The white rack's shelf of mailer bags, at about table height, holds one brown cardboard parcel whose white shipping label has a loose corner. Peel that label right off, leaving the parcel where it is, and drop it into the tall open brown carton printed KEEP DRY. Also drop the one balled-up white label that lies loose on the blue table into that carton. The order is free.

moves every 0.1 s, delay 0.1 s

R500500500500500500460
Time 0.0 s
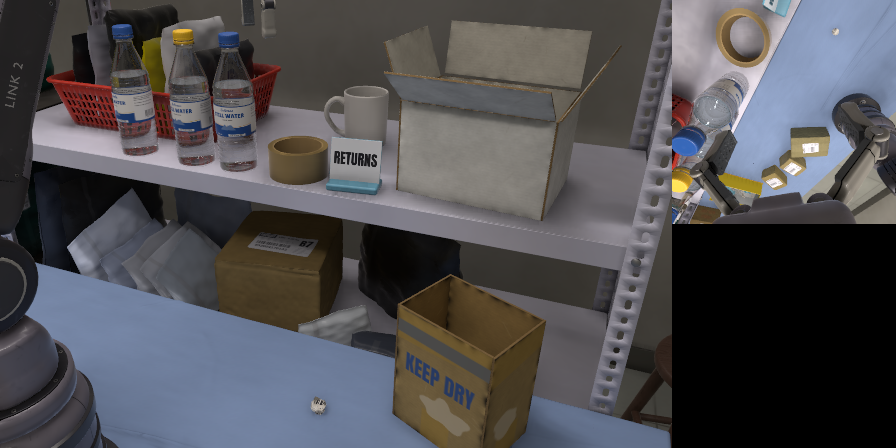C526 R475533465500600500538500407092

R501506497
R503515492
R507527485
R510537479500499500500
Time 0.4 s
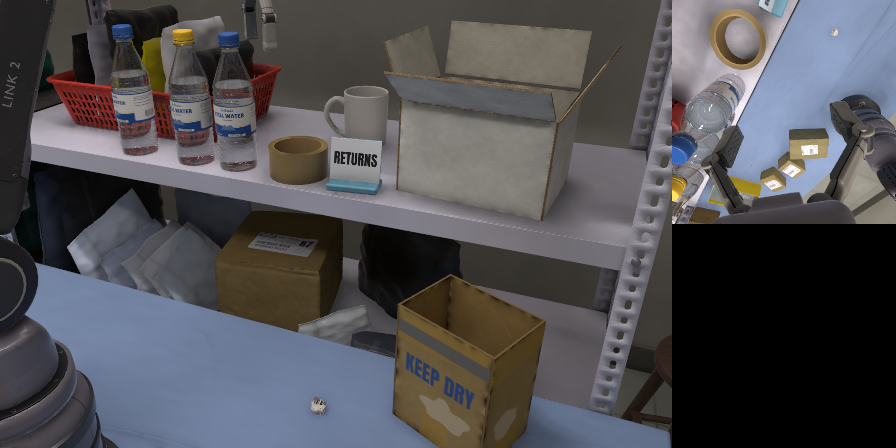C526 R476539462500600500538500407073

R511544476
R510546475500499500500
R510547475
R511547476500499500500
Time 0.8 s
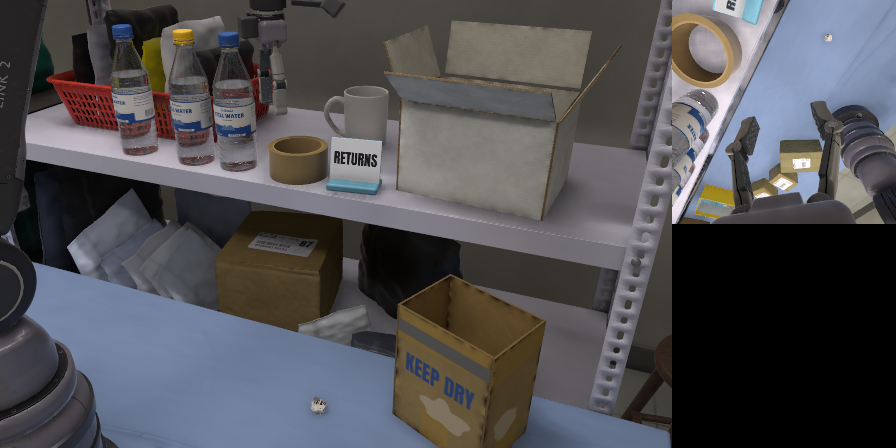C526 R480558452499600500539500408052

R511546476
R511547476500499500500
R510547477
R510548478500499499500
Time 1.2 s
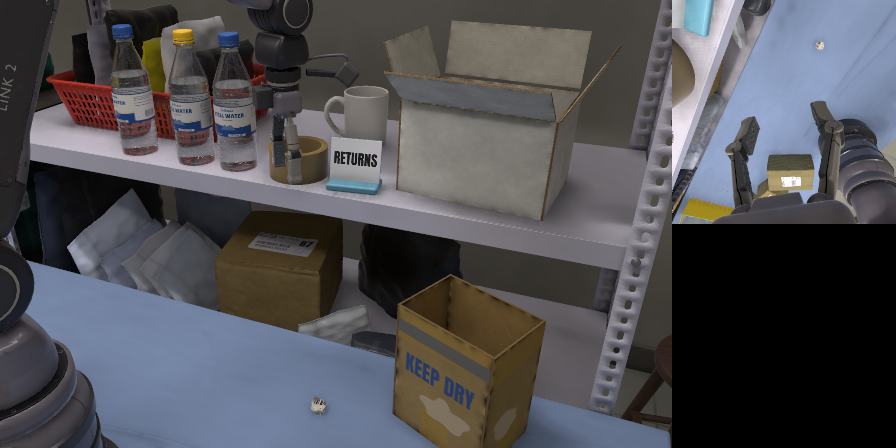C526 R485578442499600500540500408052

R510548478
R509548478500498500500
R509548479
R509549480500499500500
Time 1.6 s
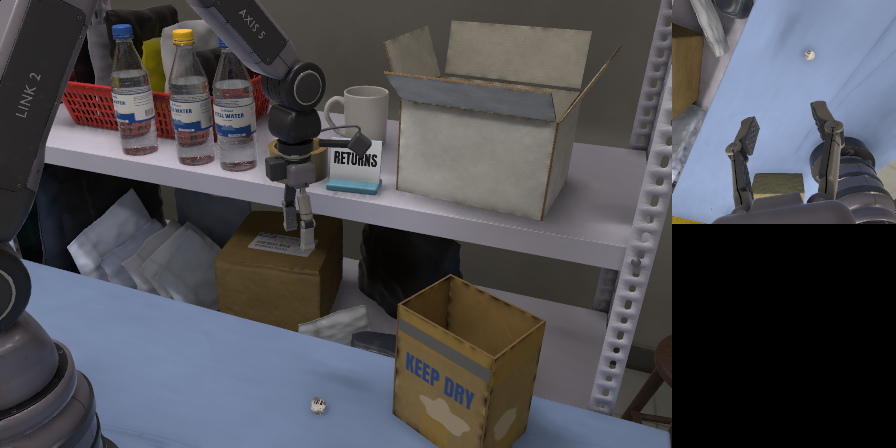C526 R488598433499600500542500409052

R508549481500499499500
R508550482500498499500
R507551484500498500500
R506552486500498500500
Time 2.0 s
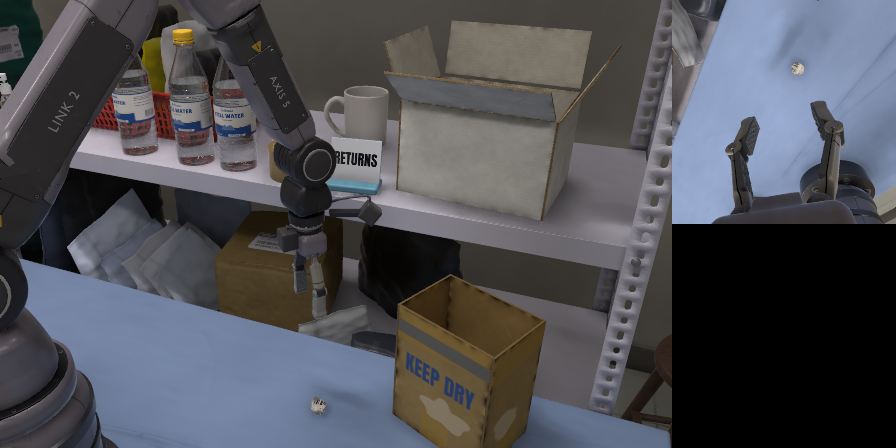C526 R492619425500600500544500410052

R504547490
R503539494500498500500
R502525498
R501511499
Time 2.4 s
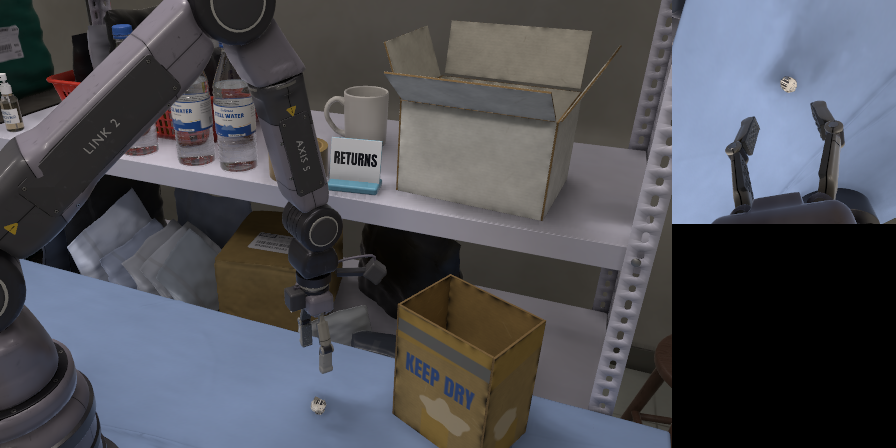C526 R493635422500600500546500411052

hold
hold
R499502500
R499514499
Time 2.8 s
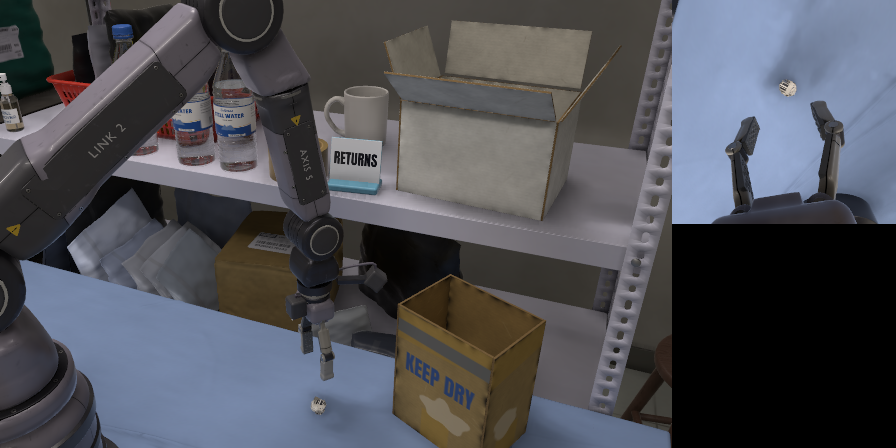C526 R493636422500600500546500411052

R499528498
R500536497
R500536498500500500492
R500528499
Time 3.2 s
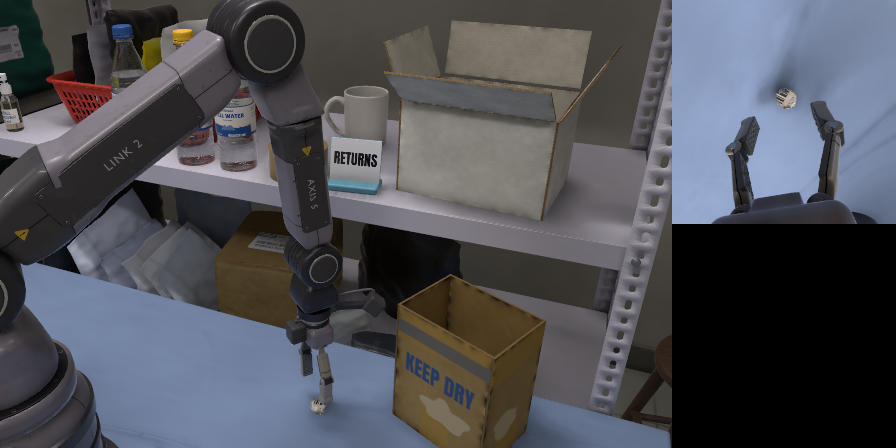C526 R493649421500600500546500411052

R499519499
R499509500
R500503500
hold
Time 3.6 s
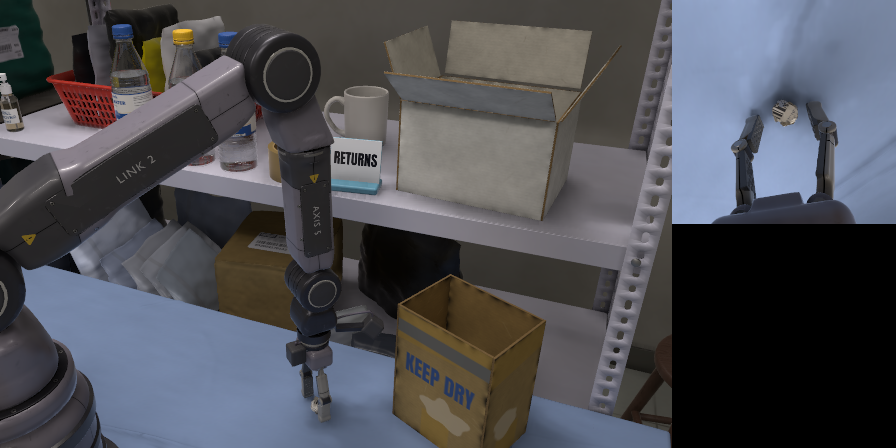C526 R493654421500600500546500411044

R500500500500500500473
hold
hold
hold
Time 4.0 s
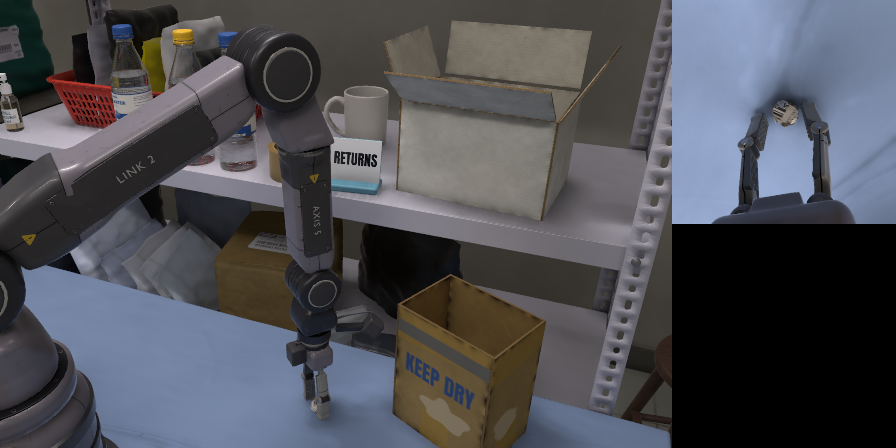C526 R493654421500600500546500411027

hold
hold
hold
R500501500500500500496
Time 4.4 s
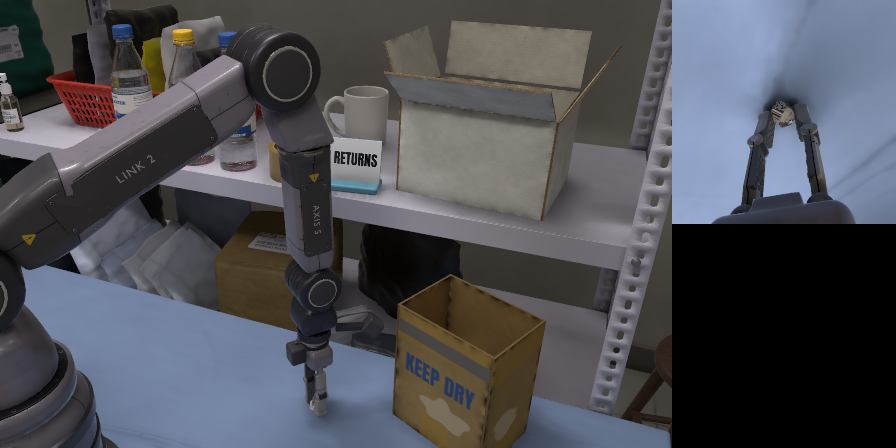C526 R493654421500600500546500411019

hold
hold
hold
R500501501500500500496
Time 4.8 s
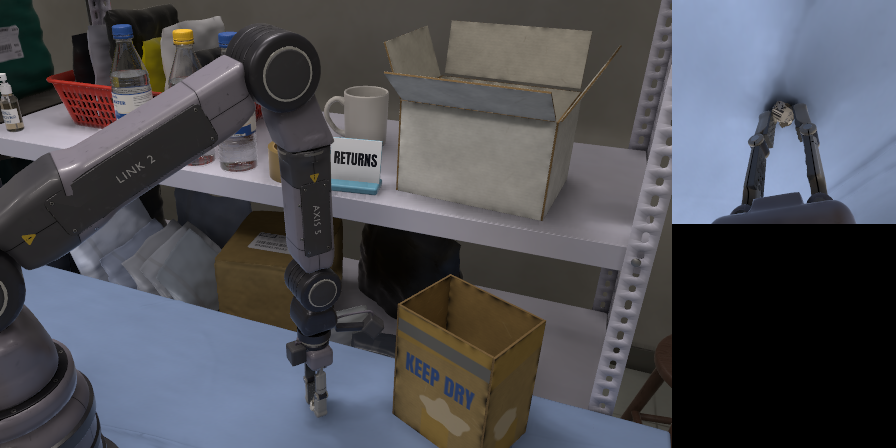C526 R493654421500600500546500411018

R500501501500500500509
hold
hold
R501491500
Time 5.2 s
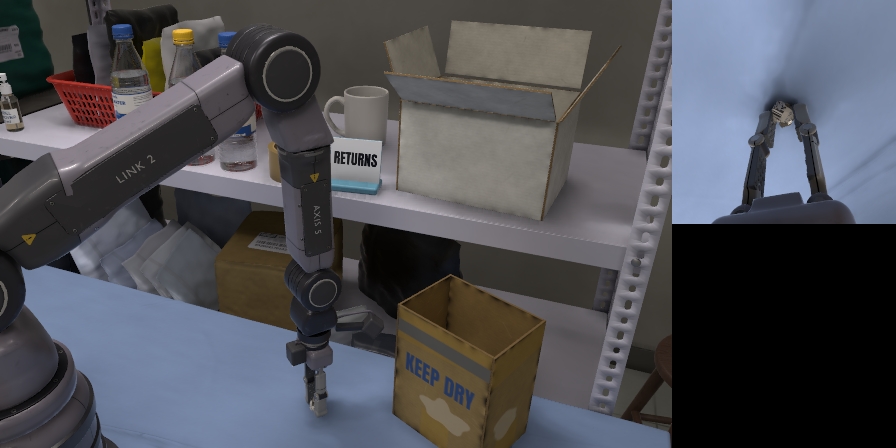C526 R493654421500600500546500411019

R501480500
R502464500
R503451500
R507444500
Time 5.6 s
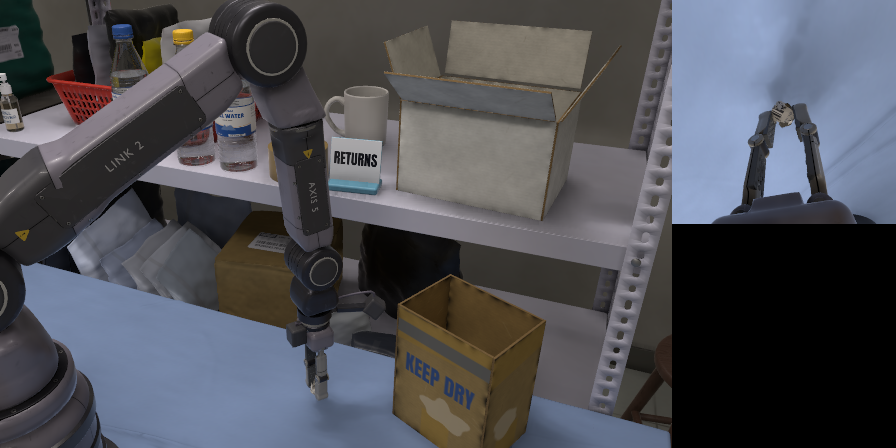C526 R493640421500600500546500411019

R510444499
R514446499
R519447498
R525450498
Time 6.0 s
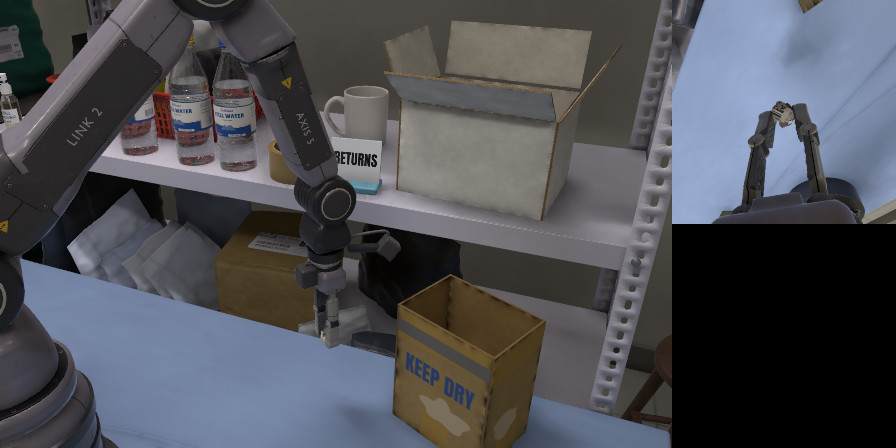C526 R499617421500600500546500411019

R530454498
R537459498
R543466497
R549475496
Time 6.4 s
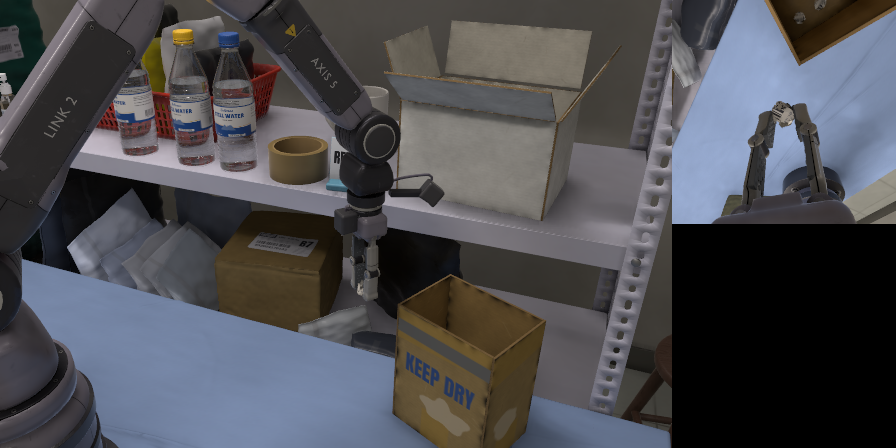C526 R514600420500600500546500411019

R552484496
R554495496500500499500
R553505497
R543514497
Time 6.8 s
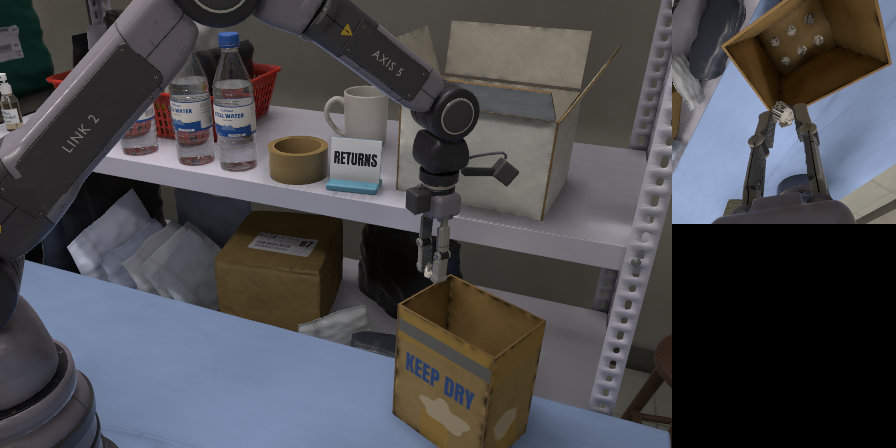C526 R536597418500600500546500411019

R529518498
R515513499
hold
hold
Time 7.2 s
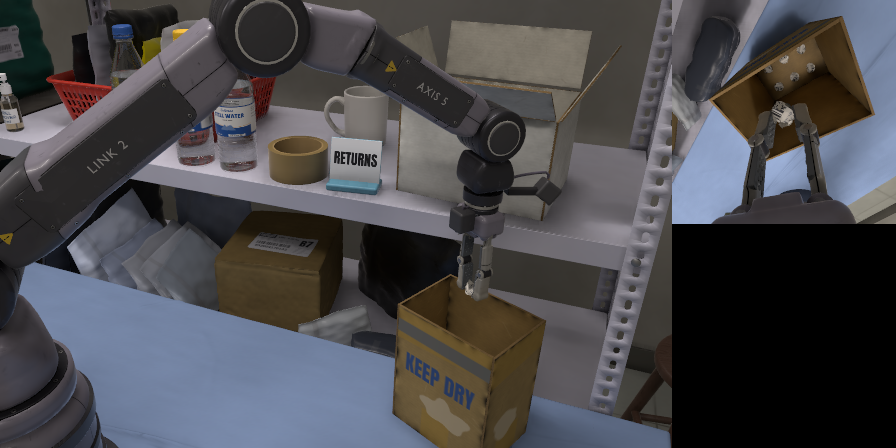C526 R544602418500600500546500411019

hold
R500515500
R500527500499500500521
R500523500
hold
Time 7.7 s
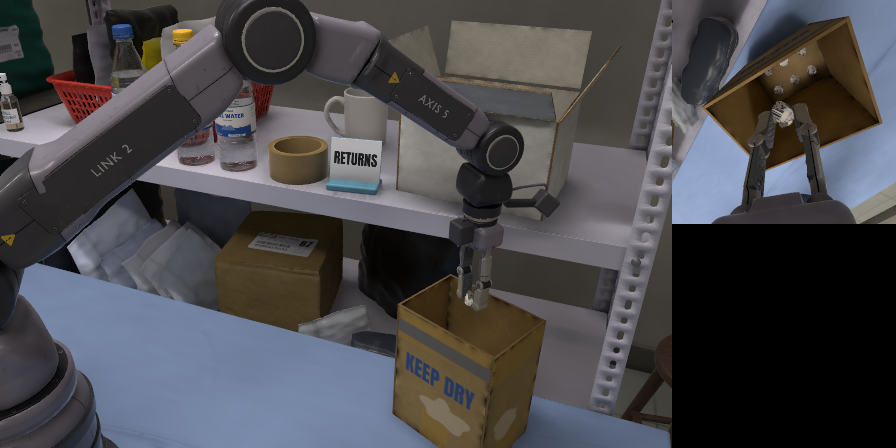C526 R544609418500600500546499411020

R500501500
hold
hold
hold
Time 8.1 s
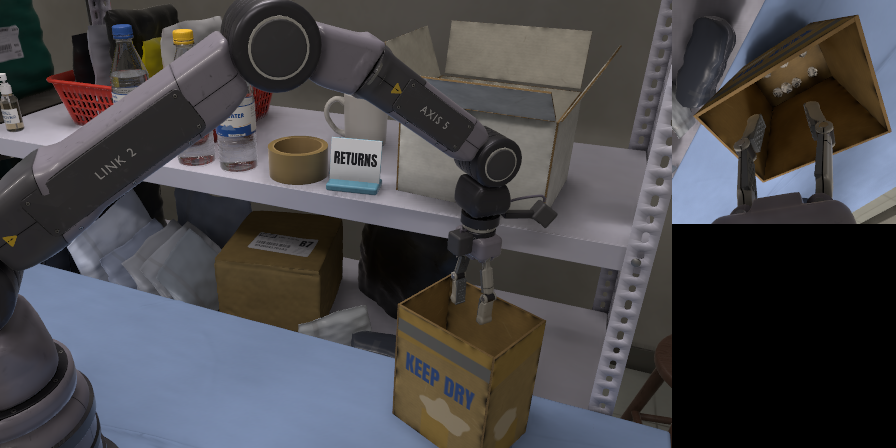C526 R544610418500600499546499411040

hold
R498487497
R495474496
R486465501501498498500
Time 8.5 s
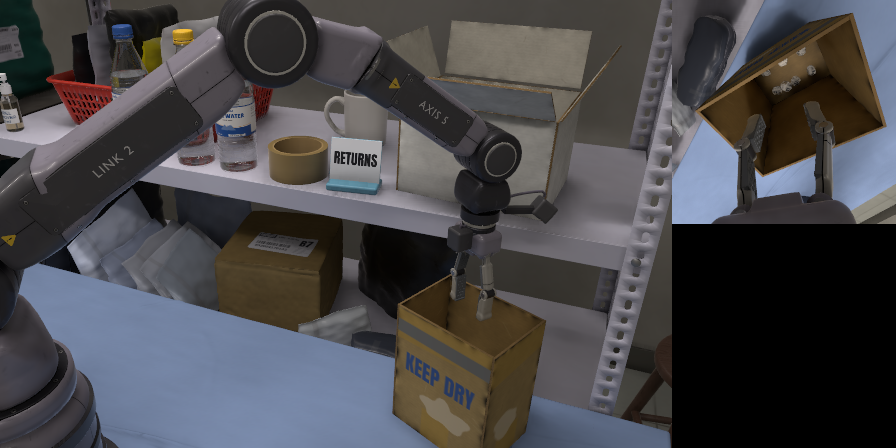C526 R543605417500600499546499411040

R478466510501496496500
R470480523502493494500
R466498534503492493500
R463509539504491492500
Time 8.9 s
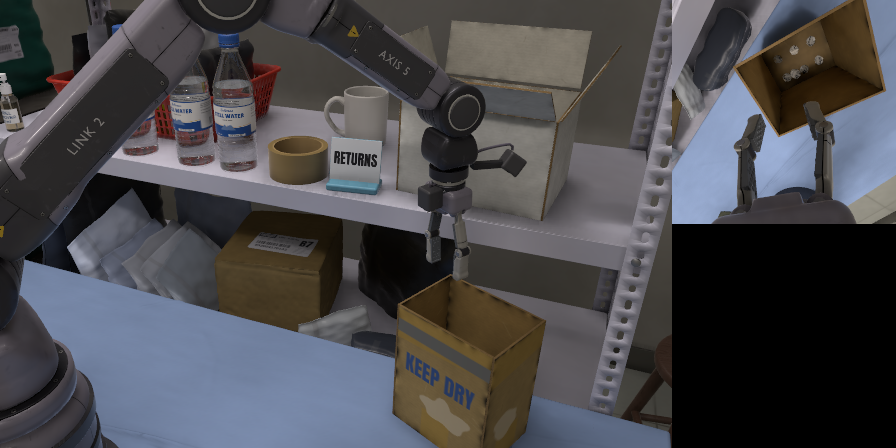C526 R531596425508600503554498416040

R463513538505491492500
R462515536505491492500
R461516535506491492500
R459515533506490492500
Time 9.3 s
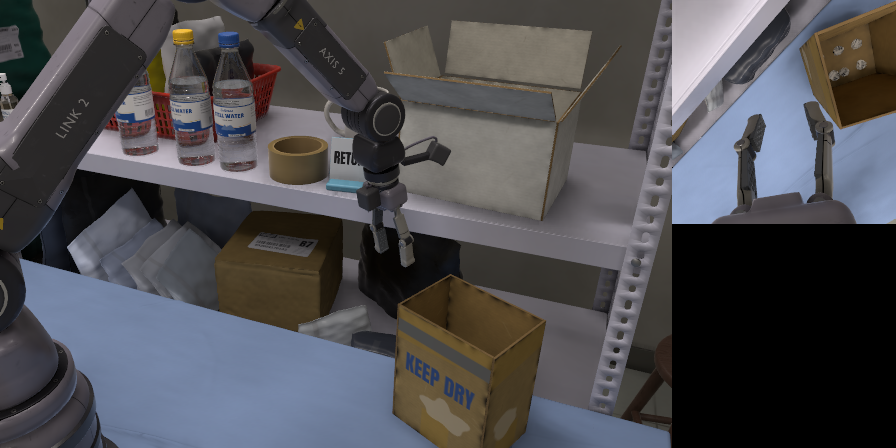C526 R516602441519597512564497423040

R458514531507490493500
R456514530507490493500
R455513528508490493500
R453512527509490493500
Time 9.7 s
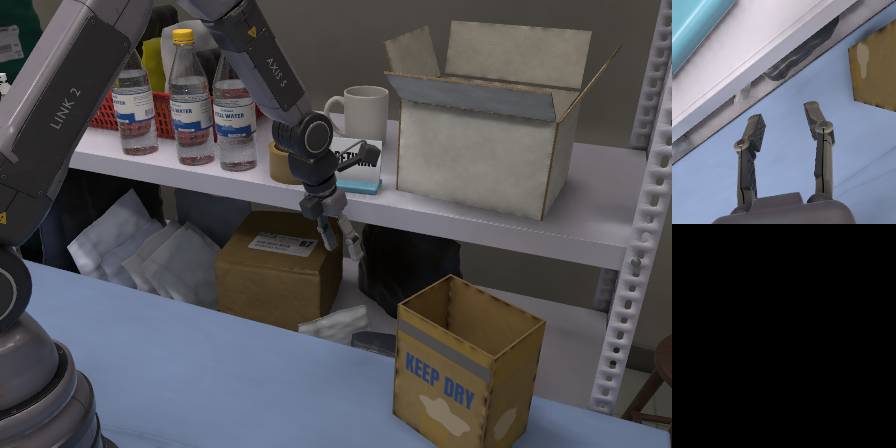C526 R497608453527593525574496433040

R453511527510490493500
R452510527511489493500
R452509528511489493500
R453509529512488494500
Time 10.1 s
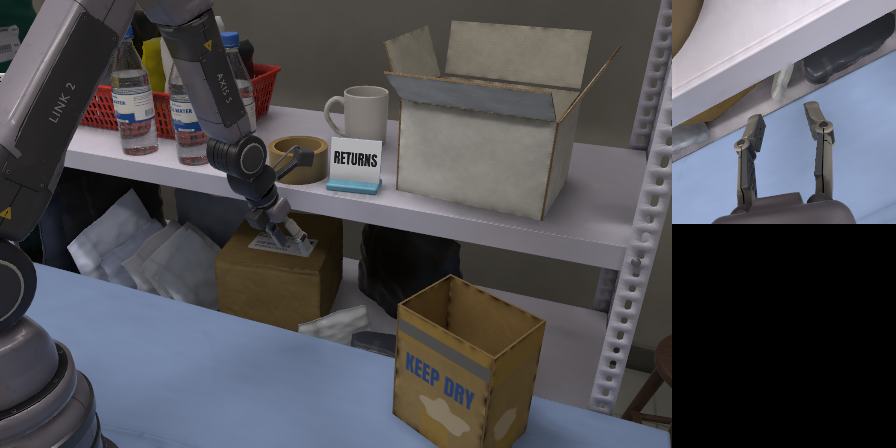C526 R478612464531585542583497444040

R457510530513488494500
R466509529512490495500
R475508525510493497500
R487505515506496498500
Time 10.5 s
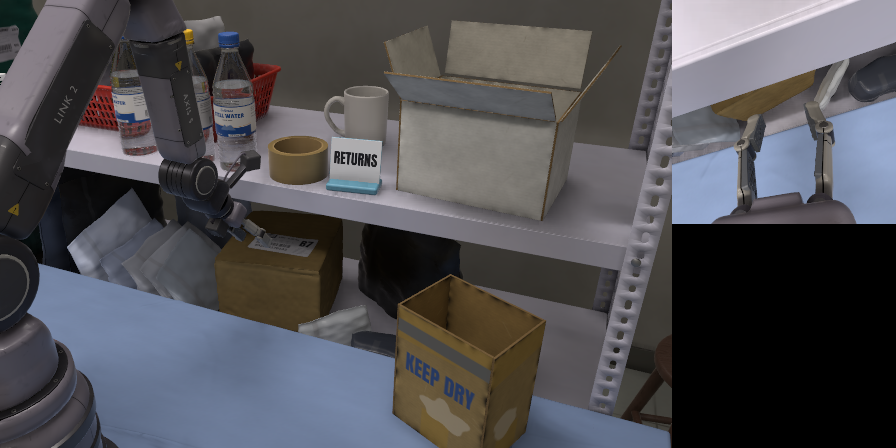C526 R463616475530575559590499456040

hold
hold
hold
hold
R502507502504498499500
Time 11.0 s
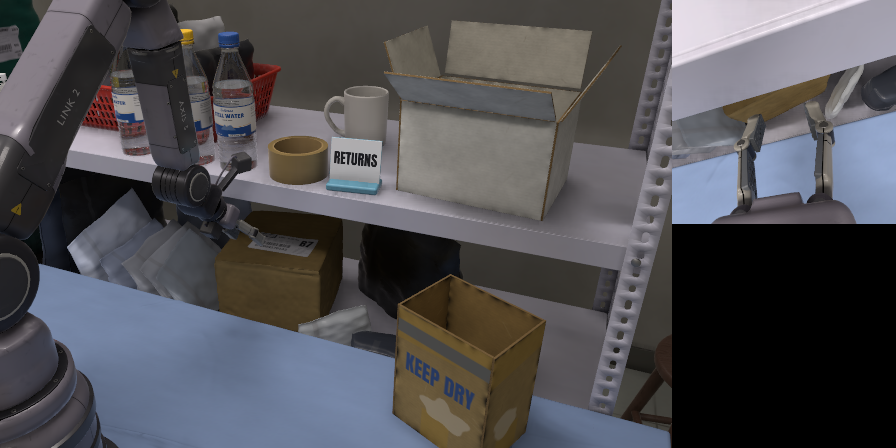C526 R462616476530573561590499457040

R504514505508495497500
R508520510512493495500
R512522514514491495500
R516523519516490495500
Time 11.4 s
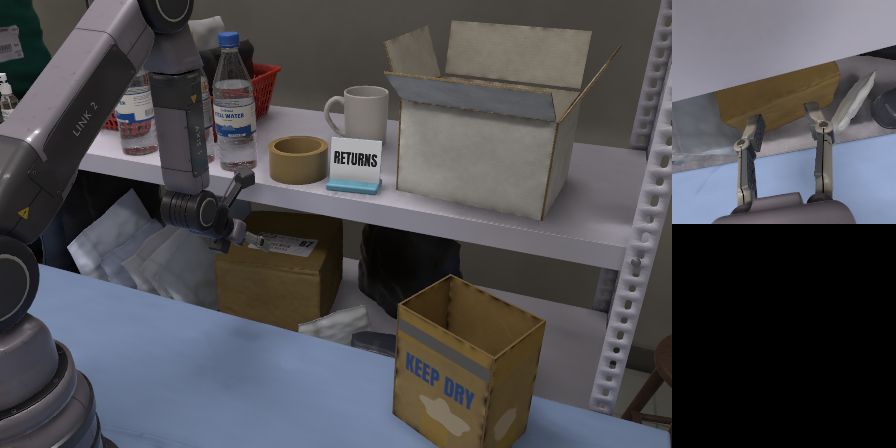C526 R465624480527561574594500466040

R520521523516490496500
R523518527516489496500
R525516530516488497500
R526514533515488498500
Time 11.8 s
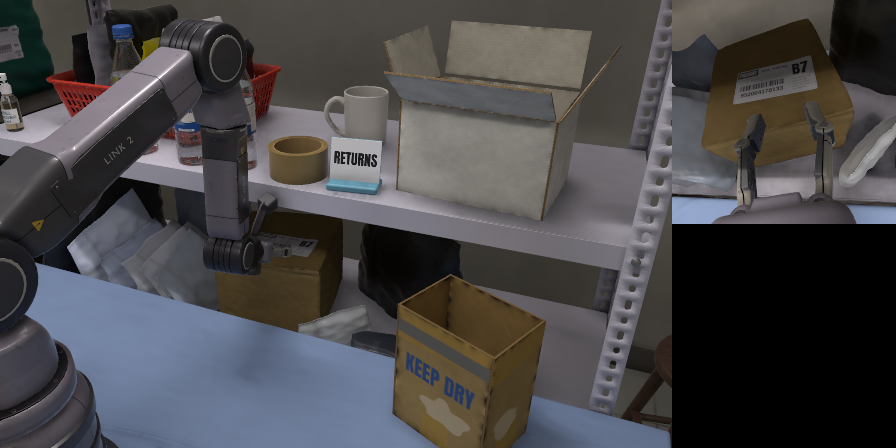C526 R474632491517541590598501481040

R526512535513488499500
R525509536512487500500
R523508536511487501500
R517507530508488501500
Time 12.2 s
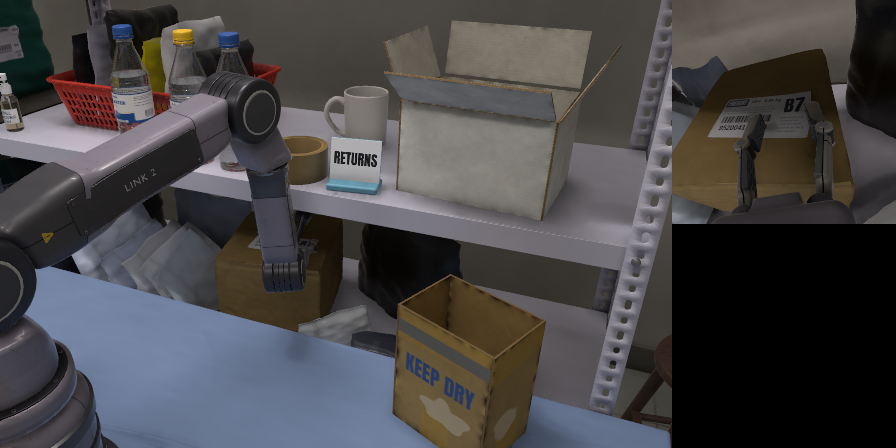C526 R485636506500524597600503500040

R511506521505490501500
R506504513502493501500
R503504507501495501500
R501505503
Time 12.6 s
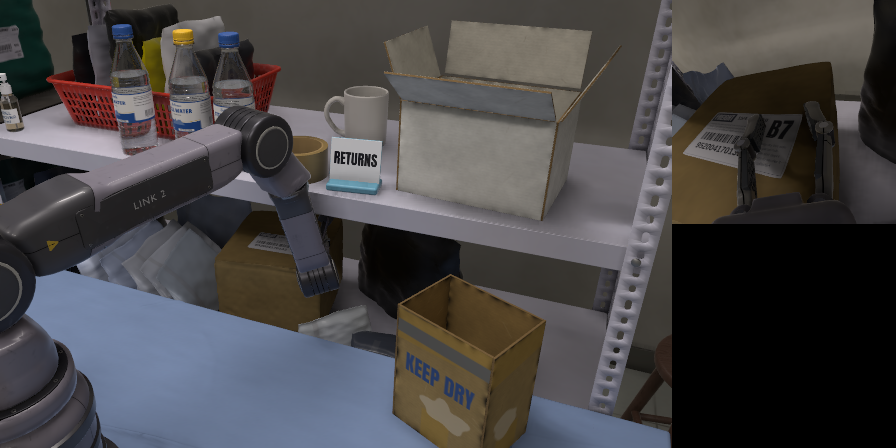C526 R488638513488519597599504511040

R500506501
hold
R500503500
hold
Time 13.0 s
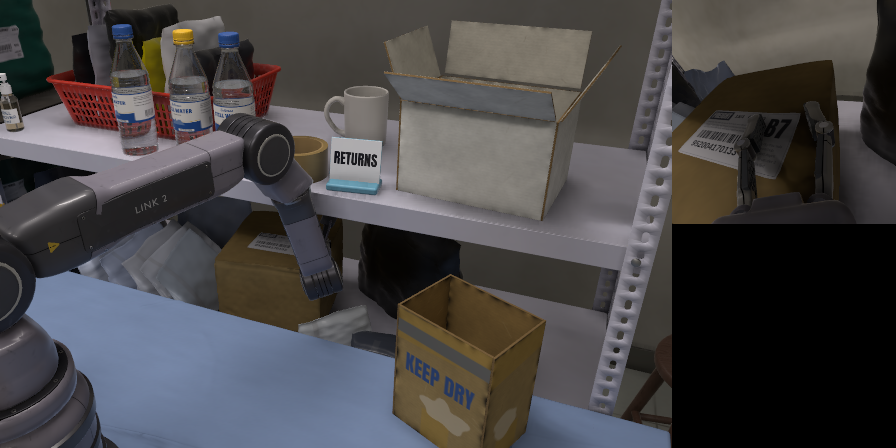C526 R488639513488518598599504512040

hold
R499503500
R499504500499500501460
hold
R499504500
hold
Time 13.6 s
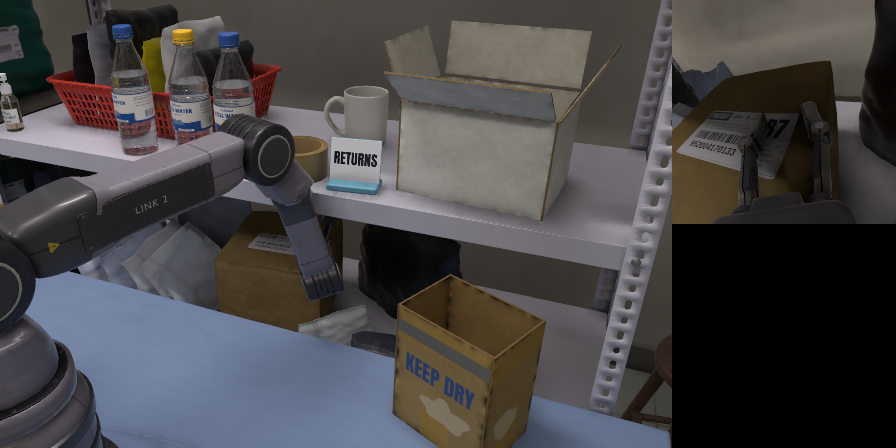C526 R488639513488518598599504512028

hold
hold
hold
hold
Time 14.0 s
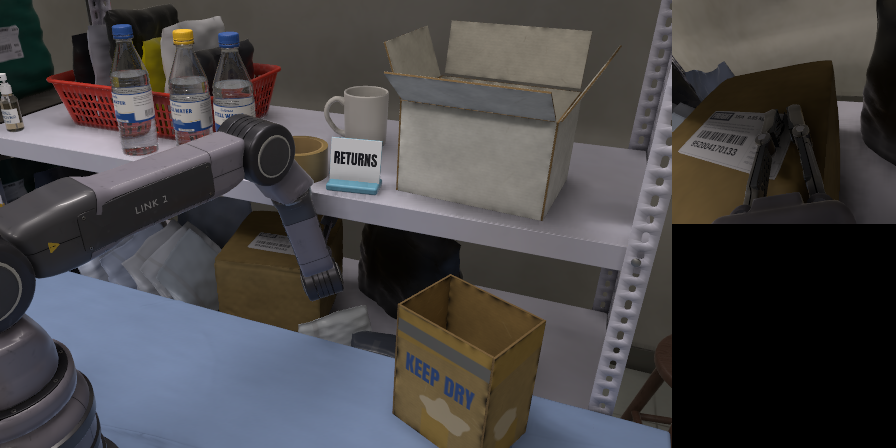C526 R488639513487518598599505513003

hold
hold
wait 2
R500503500498502495500
R499502500498505491500
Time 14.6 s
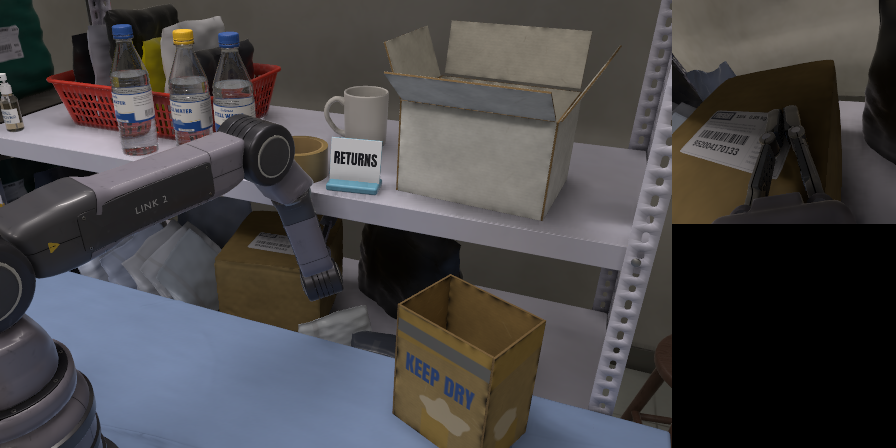C526 R487639513488518598599503512002

R499502500498507487500
R498502500498508484500
R498502500497508482500
R497501500496508481500
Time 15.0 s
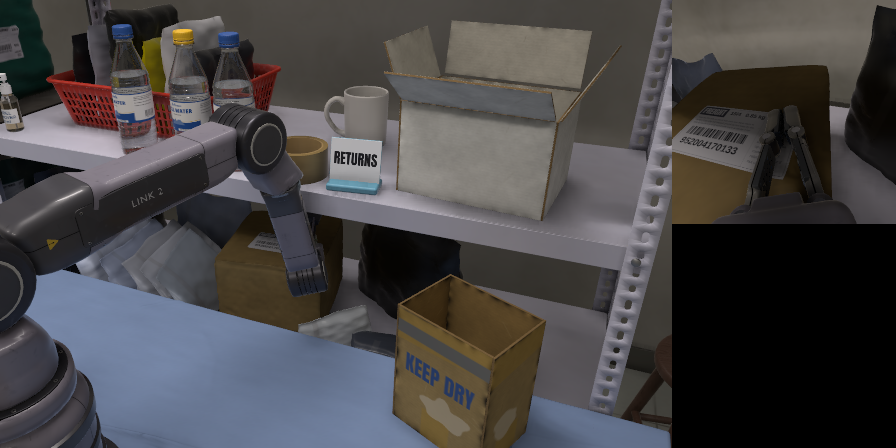C526 R487639513501521598598483503001

R497501500495507481500
R497502501495507481500
R497502501495506481500
R497502501494506481500
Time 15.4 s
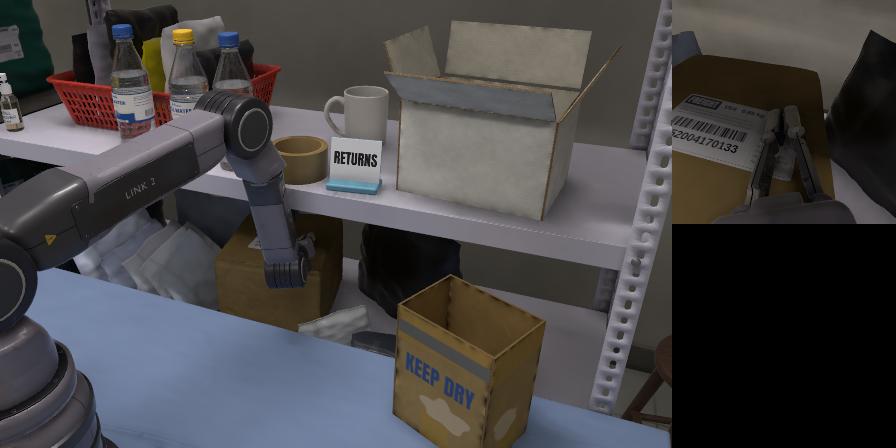C526 R485638513515524596591458496001

R497502501493505481500
R497502502493505481500
R497502502493504481500
R496503502492504481500
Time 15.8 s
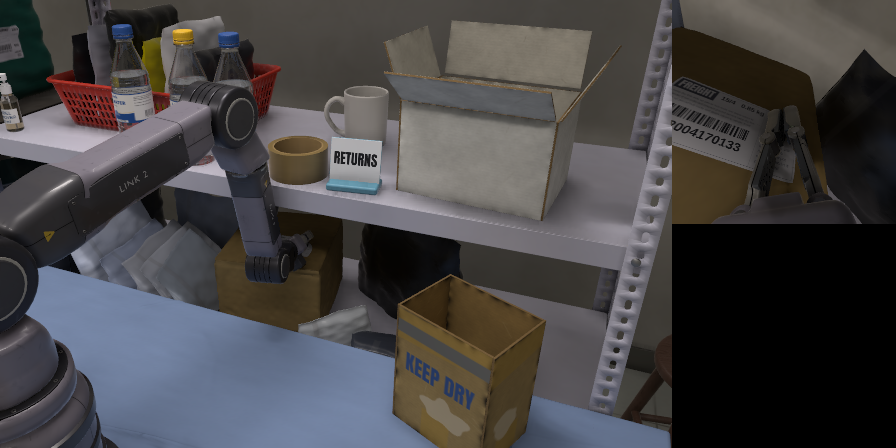C526 R484638513527526593577436496001

R496503502491503481500
R496503502491502482500
R497503502491502482500
R496503502491501482500
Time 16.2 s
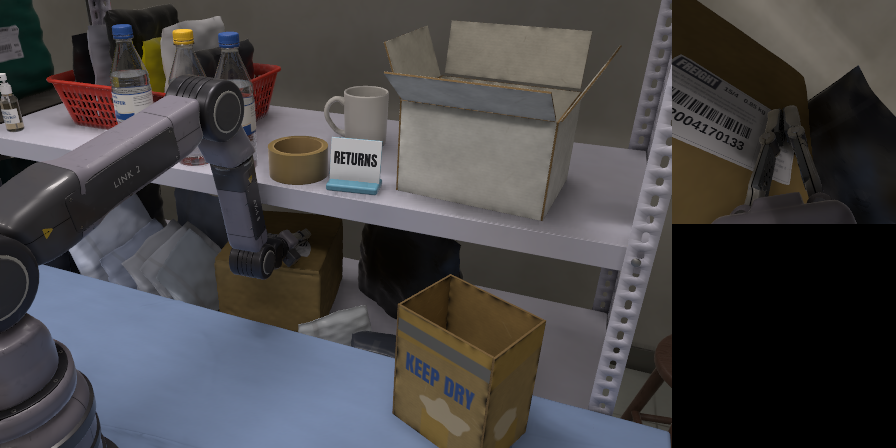C526 R483637514537528589558418502001

R496503502490501482500
R496503502490500482500
R497503502489500483500
R497503502489499483500
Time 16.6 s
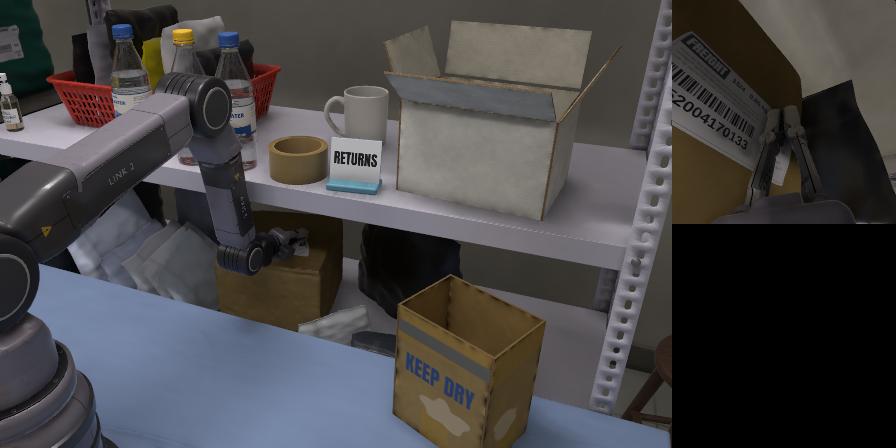C526 R482637514544529585536408512001

R497503502489498483500
R497503502489498483500
R497503502489498483500
R497502502488498483500
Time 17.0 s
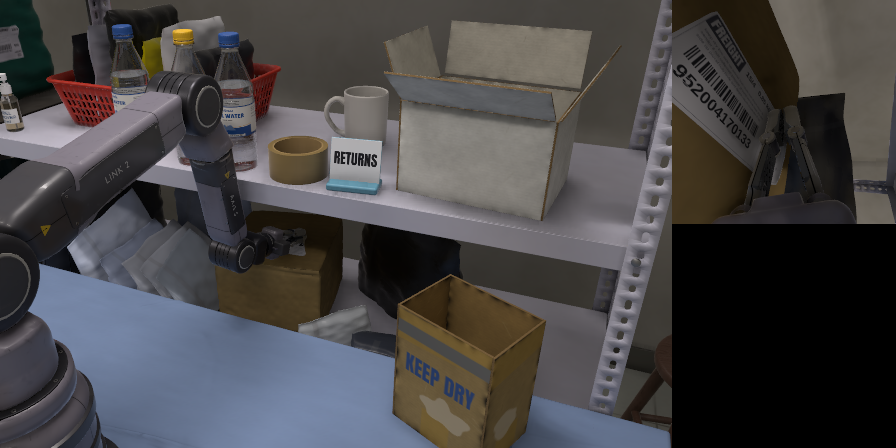C526 R481638515549529582513404526001

R497502503488497484500
R497502503488496484500
R497502502488496484500
R497502502488496484500
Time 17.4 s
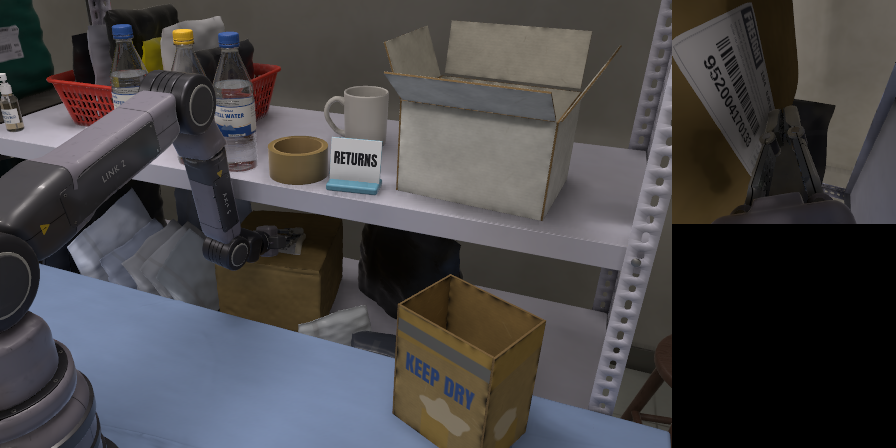C526 R480637515553530580491409540001

R497503502488496484500
R497503502488495484500
R497503502487495484500
R497503502487495484500
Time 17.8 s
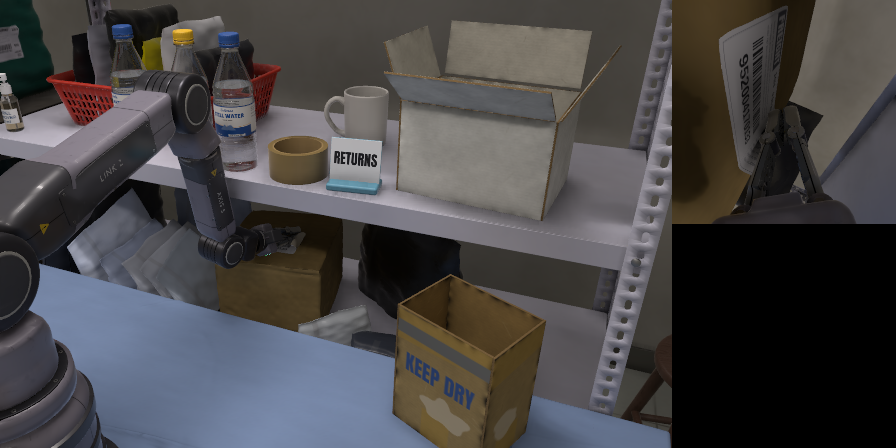C526 R479637516555530578469421552001

R498504502487494484500
R498504501488494484500
R498504501487494485500
R498504501487494485500
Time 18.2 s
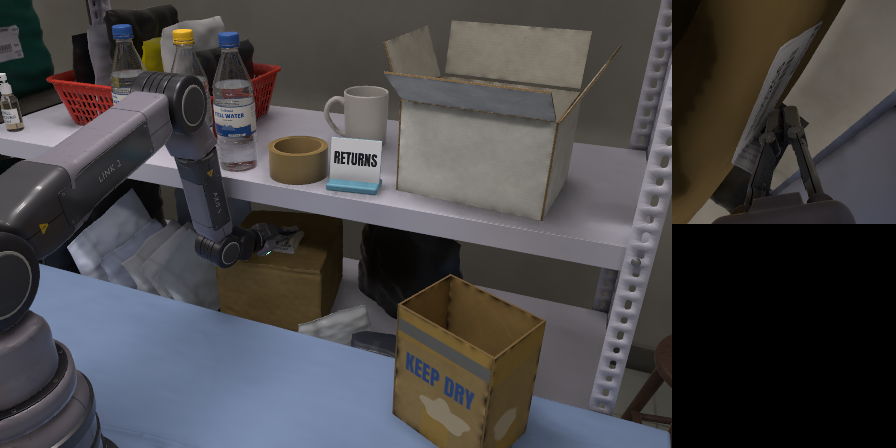C526 R478638517556529577450438560001

R498504501487493485500
R498504501487493485500
R498504501487494485500
R499504501488494485500
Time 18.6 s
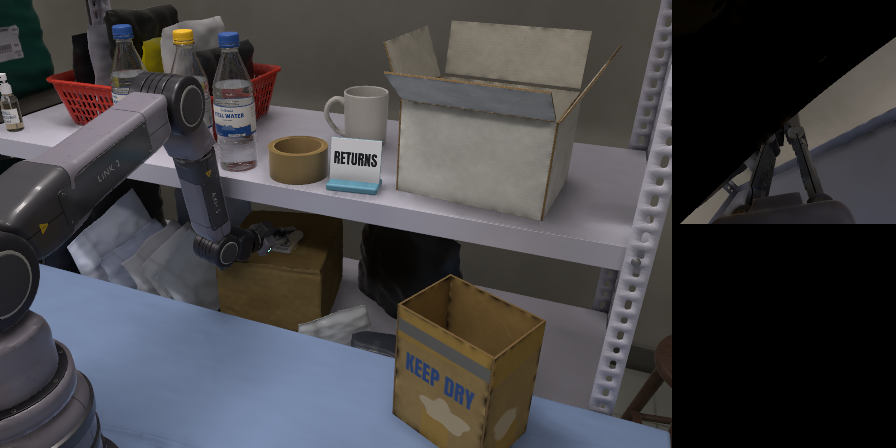C526 R477638517556529577434461564001

R499504500495496486500
R499503499503497488500
R497501500507496489500
R500499500501500499500
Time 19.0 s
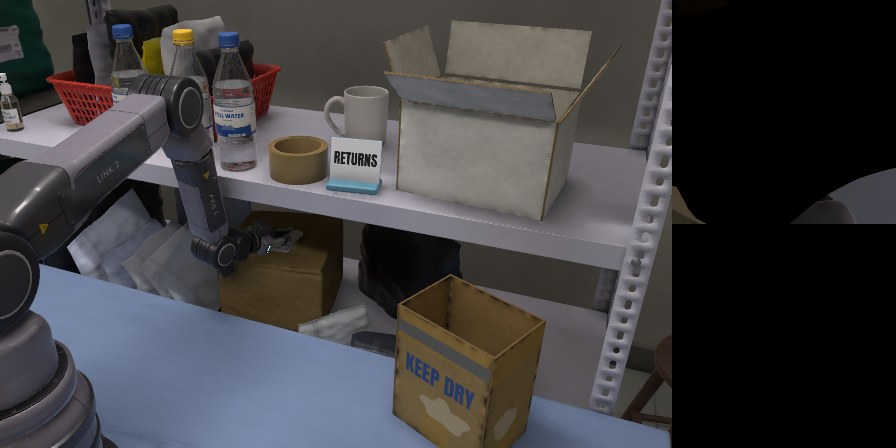C526 R477638517557528577428471563001

hold
hold
R500500500
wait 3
R500499501503499497500
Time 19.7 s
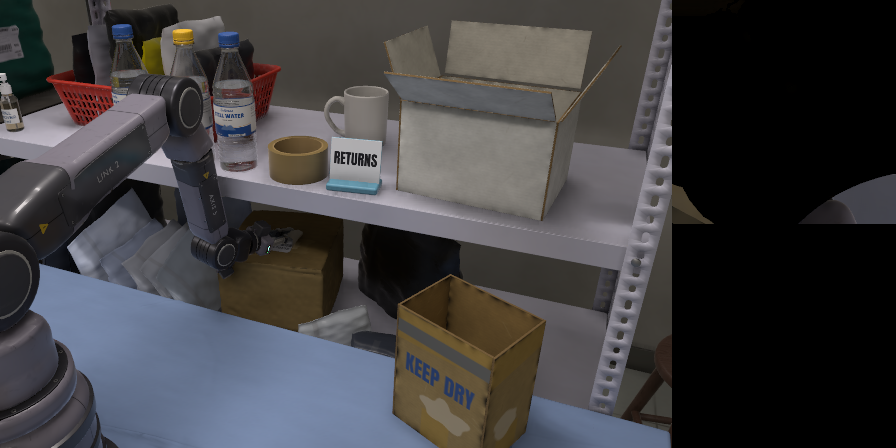C526 R477638517557528577428471563001

R499497502505498494500
R498497502506498492500
R497497501507498491500
R497497502508497491500
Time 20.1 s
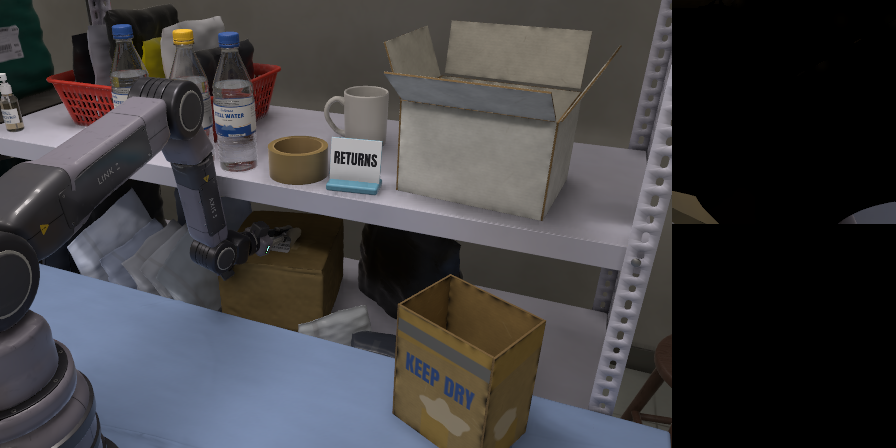C526 R476637517556520580425473560001

R496498502507495491500
R496498502508495491500
R496498501509496491500
R497500501508497493500
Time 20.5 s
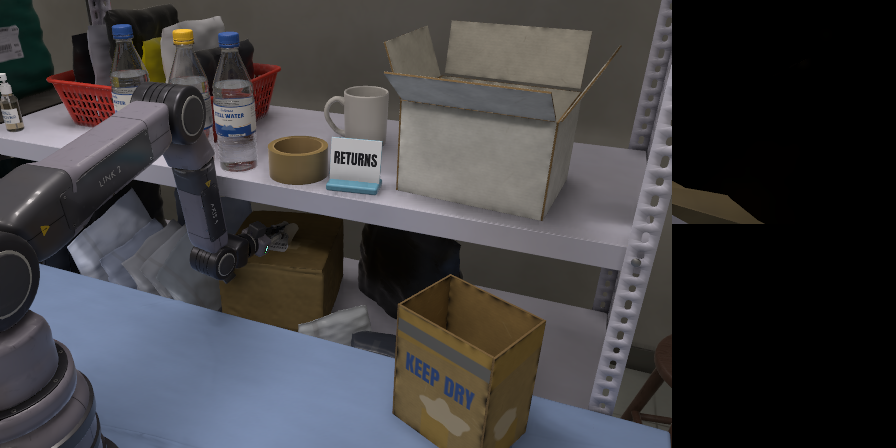C526 R474635518552513584419476554001

hold
hold
hold
R498501500507497495500
R495499500508495493500
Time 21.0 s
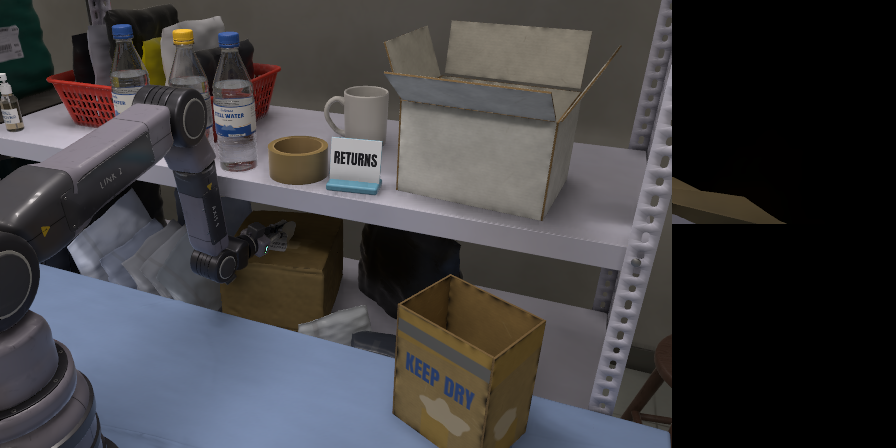C526 R474634518550511586417476551001

R494498500510494491500
R493496501512493490500
R493495500514493490500
R493495498515494491500
